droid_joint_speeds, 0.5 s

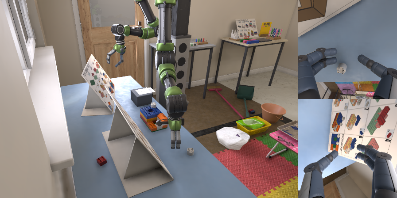R joints -10 -40 142 7 -109 10, 269 -172 207, 53 10 -84, 84 -2 54, 46, tips 0 -32 146, 12 31 147, -12 32 147. L joints 69 7 77 -6 -111 -7, 210 601 31, 7 21 -97, -46 -86 -22, 45, tips 0 32 130, 12 -30 130, -12 -30 130. Torso joints 705. Base. Camera 629 1199 660, -38 -80 -47, -91 42 1

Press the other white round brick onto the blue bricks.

[0.00, 0.00, 0.00, 0.00, 0.00, 0.00, 0.63, 0.000, 0.000, 0.000, 0.000, 0.000, 0.000, 0.000, 0.000, 0.000, 0.39, 0.23, -0.30, 0.87, 0.04, 1.24, 0.64, 0.000, 0.000, 0.000, 0.000, 0.000, 0.000, 0.000, 0.000, 0.000, 0.000, 0.000, 0.000, 0.000]
